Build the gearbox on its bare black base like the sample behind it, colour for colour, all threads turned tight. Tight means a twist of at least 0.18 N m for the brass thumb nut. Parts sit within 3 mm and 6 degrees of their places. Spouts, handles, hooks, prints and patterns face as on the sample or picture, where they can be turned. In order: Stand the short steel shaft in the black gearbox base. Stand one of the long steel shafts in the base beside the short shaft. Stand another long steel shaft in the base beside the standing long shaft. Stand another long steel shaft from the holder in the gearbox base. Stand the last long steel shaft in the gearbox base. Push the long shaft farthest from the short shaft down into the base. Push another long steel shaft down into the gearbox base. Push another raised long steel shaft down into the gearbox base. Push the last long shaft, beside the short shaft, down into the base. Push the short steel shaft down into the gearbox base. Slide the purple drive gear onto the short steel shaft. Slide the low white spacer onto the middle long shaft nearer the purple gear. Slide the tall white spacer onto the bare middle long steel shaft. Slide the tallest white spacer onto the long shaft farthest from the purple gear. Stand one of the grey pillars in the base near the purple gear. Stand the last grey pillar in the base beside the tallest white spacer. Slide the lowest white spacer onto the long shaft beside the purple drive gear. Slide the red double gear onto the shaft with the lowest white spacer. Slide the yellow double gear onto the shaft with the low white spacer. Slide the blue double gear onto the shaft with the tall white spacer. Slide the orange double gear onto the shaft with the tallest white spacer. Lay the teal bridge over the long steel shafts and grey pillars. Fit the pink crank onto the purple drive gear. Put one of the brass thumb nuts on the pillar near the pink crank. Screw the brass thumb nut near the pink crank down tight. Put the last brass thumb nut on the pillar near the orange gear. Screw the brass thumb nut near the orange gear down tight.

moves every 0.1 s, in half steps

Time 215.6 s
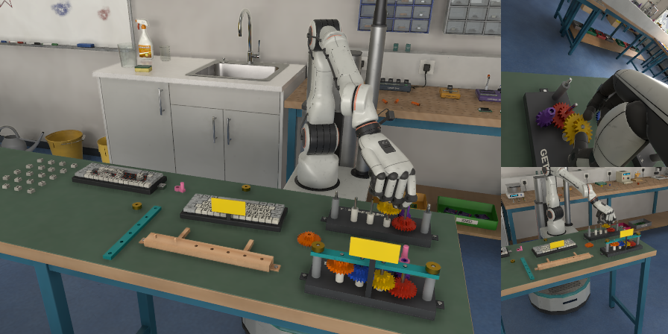C524 R591645504501600498547498412013t524541655i525588657m509563593r486560583l469558575e562552632

R498540501
R498534501
R498522501
R498510501
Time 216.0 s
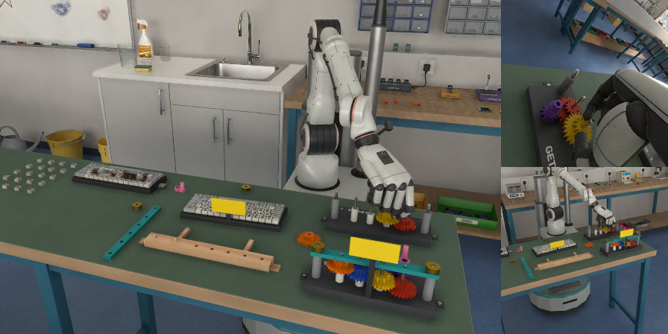C524 R591652504501600498547498412013t525541655i525588657m509563593r486560583l469558575e562552629

hold
hold
Rt500503499i500497499
Rt500501500i500499500
Rt500499500i500501500
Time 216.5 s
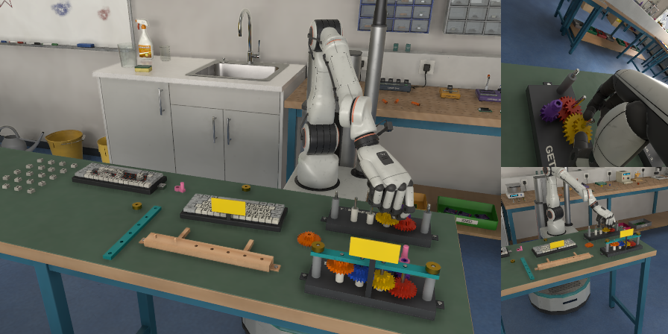C524 R591652504501600497547497412013t525541655i525588657m509563593r486560583l469558575e562552629

Rt500498500i500502500
Rt500497500i500503500
Rt499496500i499506500m500500502r500499502l500499502
Rt499494500i499509500m500499507r500499503l501498504
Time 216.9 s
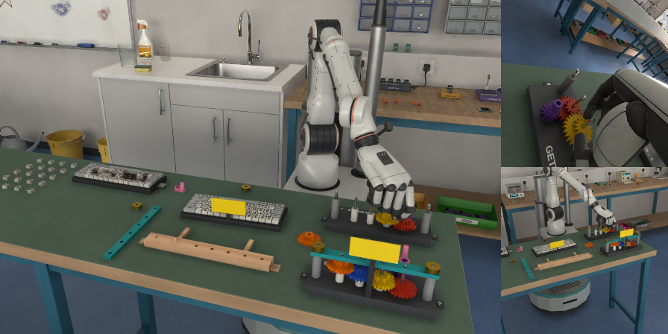C524 R591652504501600498547497412018t525538655i525591657m509563594r486560583l469557576e562552629

Rt499497500m500500508l501497504
Rm500500508r500499503l501498504
Rr500500503l500500503
R498494501m500500503r500500503l501500503
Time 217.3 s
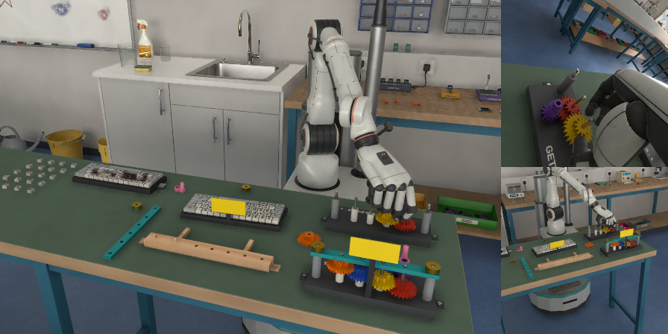C524 R591652504501600498547497412024t524535655i524599657m509562604r486558588l470555581e562552629

R498474501500502500500r499500503
R497454499500506500500r499500503l500500502
R496446491500516500500r500500503
R494452483500528500500r500499502l500501501
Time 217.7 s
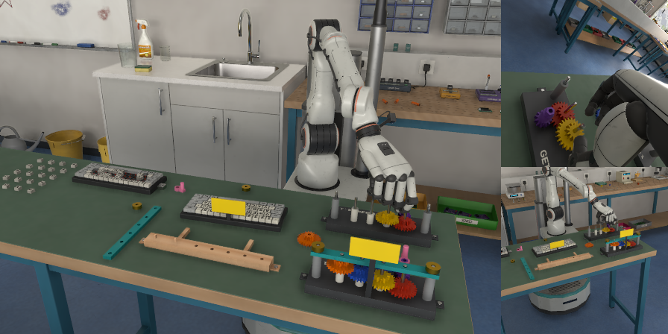C524 R591644503501600497542497409024t524535655i524599657m509562605r486559592l469555584e562552632

R494466479500534500500r500499502
R494478479500536500500
R494488479500536500500
R494492479498536501500
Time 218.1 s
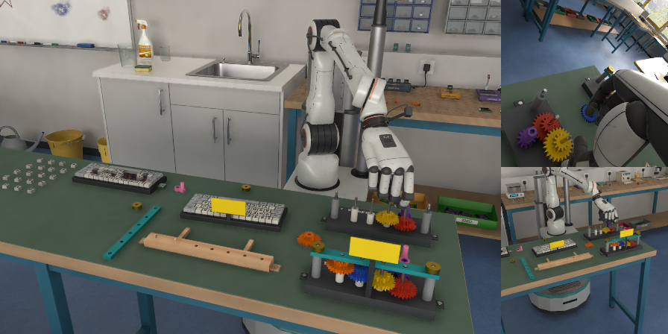C524 R590639498501600498516498401024t524535655i524599657m509562605r486558593l470555584e561552631

R494496479498536501500
R494498479498534501500
R494502479499536503500i500499499
R494502479499536503500
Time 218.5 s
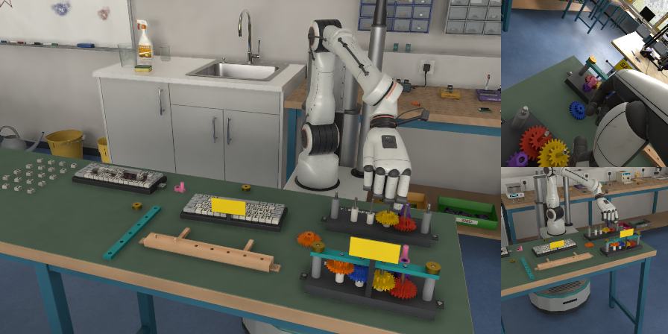C524 R588638493500600497489497401024t524535655i524598657m509562605r486558594l470555584e562552627

R494504479500536500500
R494504479500536500500
R494506479499536503500
R494506479499534503500
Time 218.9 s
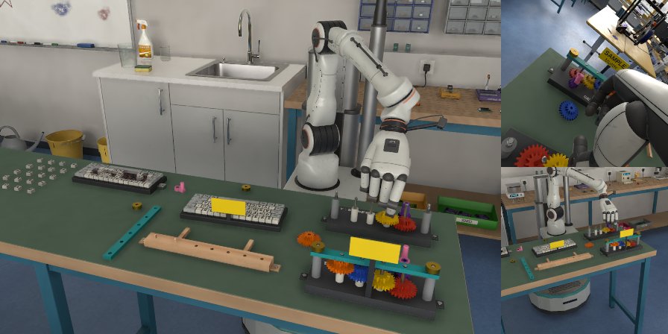C524 R587639488499600497462497408024t524535655i524598656m509562605r486558594l470555584e564552619

R494508479500534500500
R492508479500534500500
R492508479501536502500
R494508479501536502500
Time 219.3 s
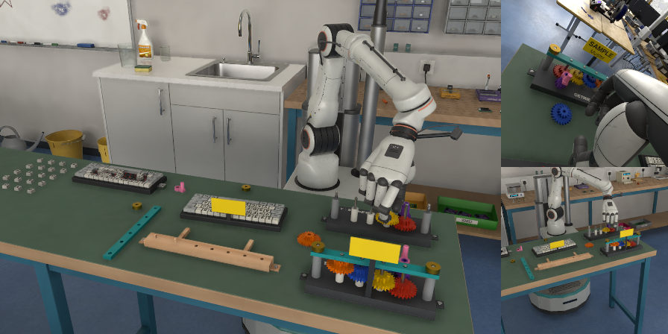C524 R586641483498600497438497421024t524535655i524598656m509562605r486558594l470555584e568554609

R495510480501534502500
R495512480501536502500
R494512479498536501500
R493512477498534501500
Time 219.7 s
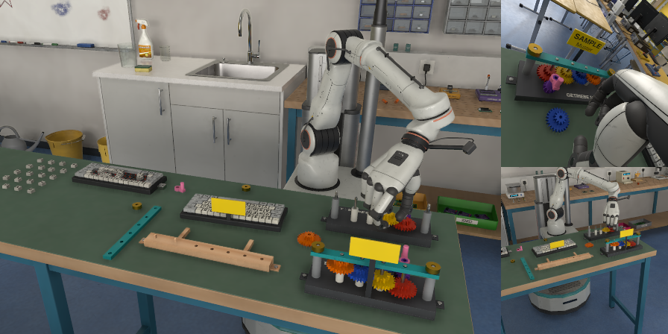C524 R585644478497600498419496441024t524535655i524598656m509562605r486558594l470555584e573557598

R492514479500534500500
R493516481502534499500
R494518479501536502500
R494522479501536502500
